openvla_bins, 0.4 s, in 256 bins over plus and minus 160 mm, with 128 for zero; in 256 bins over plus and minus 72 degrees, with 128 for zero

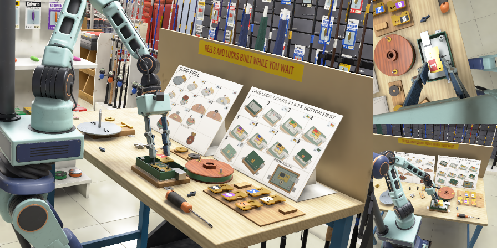R -88 85 1679, 13 99 -4, -81 8 -58, 41. Base. Camera 1480, 9 -96 -27

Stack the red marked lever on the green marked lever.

128 133 128 128 128 128 53 128 128 128
